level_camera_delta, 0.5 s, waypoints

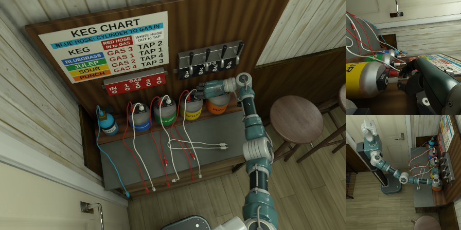R 123 1001 595, -64 63 44, -73 -31 -61, 16, tips 15 31 124, 24 63 126, 6 62 125, -10 41 66, -21 39 59. Base. Camera 2057, 0 91 42, 100 0 0

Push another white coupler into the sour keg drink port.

R498502500500500500488t500503500i500489500m500491500r500500499l501500499 B500500500
